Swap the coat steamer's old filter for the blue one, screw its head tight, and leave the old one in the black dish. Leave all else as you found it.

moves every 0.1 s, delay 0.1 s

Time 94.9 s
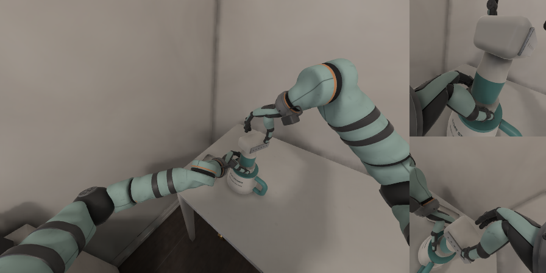C538 R540565335501600500439500579058t513504604i518574606m503574606e604564284 L538601336587550500500500400060t513494605i519422607m505422605e429588291 E500526

R500499499500455500500t500488500i500513499m501514500e492500506
R499499500500449500500t500493500i500509498m501510499
R499499500500448500500i500503499m501503499
R499499499500448500500i500499500m500499500
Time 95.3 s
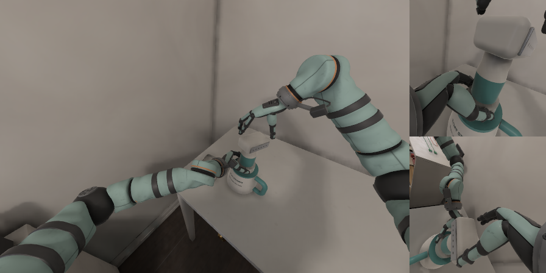C538 R540565336500600500402500519081t513492604i518587605m503587605e601562286 L538601336587550500500500400060t513494605i519422607m505422605e429588290 E500526

R499499499501448500500t500501500i500499500
R499498499501448500500
R499498499501447499500
R499499498501447499500
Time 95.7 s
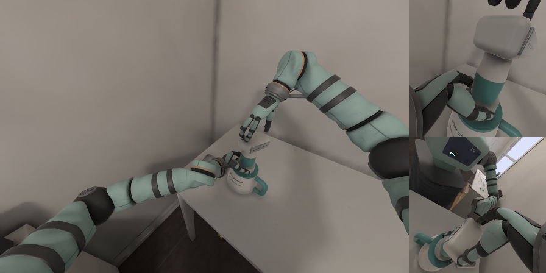C538 R540565335500600500418500443079t513493604i518582606m503586605e592548292 L538601336587550500500500400060t513494605i519422607m505422605e429588290 E500526

R499499498500449500500 Lt503454486i499516501
R499498499500452500500
R499498499501455500500
R500499498501458500500
